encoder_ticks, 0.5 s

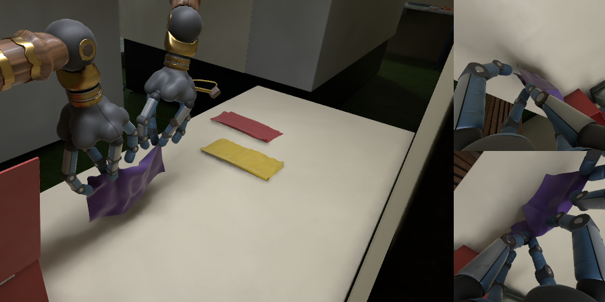R joints 15 64 -95 108 63 -82 96, 495 164 158, 0 19 -98, 100 -4 -1, 0, tips 0 -10 181, 58 0 179, 1 7 183, -58 0 179. L joints 69 103 -129 122 -84 39 41, 494 341 163, 0 -28 -96, 100 0 0, 0, tips 0 2 180, 60 0 179, -4 -14 183, -60 0 179. Torso joints 452. Base. Camera 1001 -267 598, -40 77 -50, 85 51 9
2223,2778,963,3279,2766,1115,3135,0,0,-10,181,58,0,179,1,7,183,-58,0,179,2833,3219,581,3440,1087,2487,2515,0,0,2,180,60,0,179,-4,-14,183,-60,0,179,452,0,0,2048

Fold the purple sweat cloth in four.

2222,2772,958,3242,2765,1135,3103,0,0,17,164,58,0,179,0,-33,155,-57,0,179,2811,3193,578,3403,1079,2496,2514,1,0,-23,164,60,0,179,0,26,155,-61,0,179,452,0,0,2048
